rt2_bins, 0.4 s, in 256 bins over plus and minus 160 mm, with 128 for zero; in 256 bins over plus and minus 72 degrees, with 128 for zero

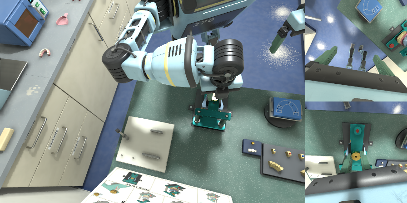R 491 -155 139, 1 0 -100, 21 98 1, 24. L 419 112 214, 0 0 -100, 0 -100 0, 110. Base. Camera 725 -340 733, -43 -4 -90, 24 96 -15

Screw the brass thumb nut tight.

0 128 128 128 128 129 42 217 128 128 128 128 128 128 0 128 128 128
